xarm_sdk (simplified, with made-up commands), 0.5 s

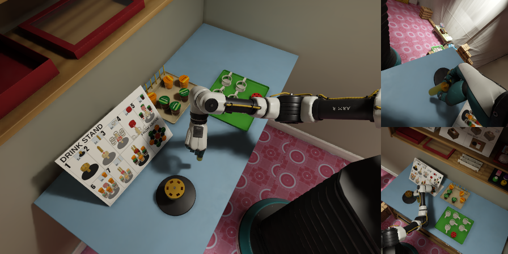R 472 -389 971, 0 0 -100, 36 93 0, 11, tips 15 28 124, 15 64 125, 6 45 63, -10 42 56, -22 41 51. Base. Camera 610 -32 1745, -14 -52 -84, -97 26 0
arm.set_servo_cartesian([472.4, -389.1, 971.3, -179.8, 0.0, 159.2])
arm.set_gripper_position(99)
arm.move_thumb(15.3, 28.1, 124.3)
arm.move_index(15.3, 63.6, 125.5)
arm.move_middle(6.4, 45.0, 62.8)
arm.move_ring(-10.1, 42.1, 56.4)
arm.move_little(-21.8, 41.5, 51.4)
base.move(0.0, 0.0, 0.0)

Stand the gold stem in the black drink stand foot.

arm.set_servo_cartesian([566.3, -318.6, 995.0, -180.0, 0.1, 147.1])
arm.set_gripper_position(0)
arm.move_thumb(16.3, 41.8, 120.7)
arm.move_index(17.4, 49.6, 121.3)
arm.move_middle(6.4, 45.0, 62.7)
arm.move_ring(-10.5, 41.7, 56.9)
arm.move_little(-21.2, 40.6, 52.1)
base.move(0.1, -0.1, 0.0)
